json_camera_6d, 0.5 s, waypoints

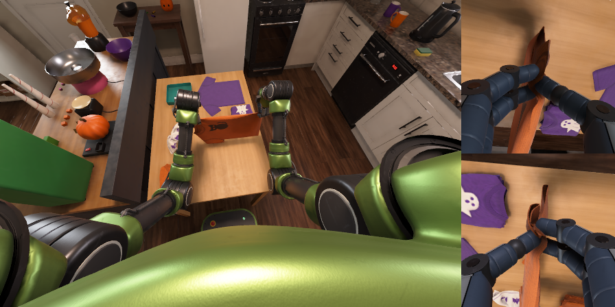R 157 -214 806, -1 37 93, 32 88 -34, 0, tips 0 -6 142, 12 6 144, -12 7 144. L -174 -170 785, -1 36 93, -28 -89 35, 0, tips 0 6 142, 12 -7 144, -12 -8 145. Base. Camera 892, 0 -44 -90
{"right": {"position": [0.157, -0.214, 0.806], "rotation": [0.947, -0.294, 0.128, 0.321, 0.883, -0.344], "gripper": 0.000, "thumb": [0.000, -0.006, 0.142], "index": [0.012, 0.006, 0.144], "middle": [-0.012, 0.007, 0.144]}, "left": {"position": [-0.174, -0.170, 0.785], "rotation": [-0.959, 0.260, -0.111, -0.282, -0.894, 0.348], "gripper": 0.000, "thumb": [0.000, 0.006, 0.142], "index": [0.012, -0.007, 0.144], "middle": [-0.012, -0.008, 0.145]}, "base": [0.000, 0.000, 0.000]}

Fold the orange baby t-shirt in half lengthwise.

{"right": {"position": [0.164, -0.142, 0.835], "rotation": [0.947, -0.296, 0.124, 0.320, 0.893, -0.317], "gripper": 0.000, "thumb": [0.000, 0.014, 0.130], "index": [0.012, -0.009, 0.136], "middle": [-0.012, -0.010, 0.135]}, "left": {"position": [-0.168, -0.098, 0.813], "rotation": [-0.959, 0.260, -0.109, -0.282, -0.904, 0.322], "gripper": 0.000, "thumb": [0.000, -0.014, 0.130], "index": [0.012, 0.011, 0.135], "middle": [-0.012, 0.010, 0.136]}, "base": [0.000, 0.000, 0.000]}
